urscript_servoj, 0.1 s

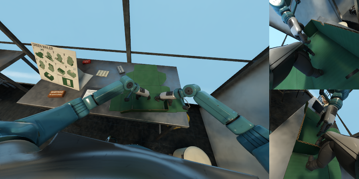R joints 44 35 -59 85 76 -56 -45, 453 -124 18, 0 0 -100, 23 97 0, 28, tips 16 17 107, 16 77 108, 6 44 75. L joints 38 17 -52 83 53 -59 -41, 464 19 18, 15 2 -99, -18 98 0, 41, tips 15 -9 125, 16 -87 126, 6 -44 74. Torso joints 407. Base. Head 11 53. Camera 109 13 596, 59 11 -80, 19 -98 0
servoj([0.7598, 0.6047, -1.0276, 1.4818, 1.3350, -0.9727, -0.7835]) # right
rq_move(180) # right
set_thumb([0.016, 0.017, 0.107]) # right
set_index([0.016, 0.077, 0.108]) # right
set_middle([0.006, 0.044, 0.075]) # right
servoj([0.6699, 0.2989, -0.9075, 1.4511, 0.9308, -1.0354, -0.7172]) # left
rq_move(145) # left
set_thumb([0.015, -0.009, 0.125]) # left
set_index([0.016, -0.087, 0.126]) # left
set_middle([0.006, -0.044, 0.074]) # left
set_torso([0.407])
set_base([0.000, 0.000, 0.0000])
set_head([0.1907, 0.9268])

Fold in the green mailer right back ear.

servoj([0.7710, 0.6125, -1.0442, 1.4809, 1.3392, -0.9558, -0.7652]) # right
rq_move(178) # right
set_index([0.016, 0.077, 0.107]) # right
set_middle([0.006, 0.044, 0.074]) # right
servoj([0.6550, 0.2998, -0.9113, 1.4161, 0.9384, -1.0143, -0.7465]) # left
rq_move(132) # left
set_thumb([0.018, -0.002, 0.125]) # left
set_index([0.016, -0.084, 0.126]) # left
set_base([0.000, 0.000, 0.0002])
